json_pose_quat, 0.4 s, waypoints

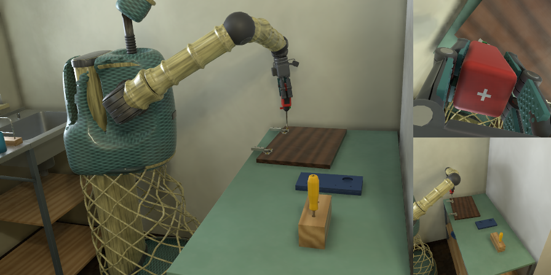R 671 284 204, 10 2 -99, 20 -98 0, 42. Base. Camera 719 -1739 702, -21 92 -32, 98 18 -9
{"arm": {"position": [0.671, 0.284, 0.204], "rotation": [0.007, -0.994, -0.100, -0.053], "gripper": 0.042}, "base": [0.000, 0.000, 0.000]}

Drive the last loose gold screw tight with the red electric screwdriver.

{"arm": {"position": [0.671, 0.284, 0.193], "rotation": [0.006, -0.994, -0.100, -0.048], "gripper": 0.032}}
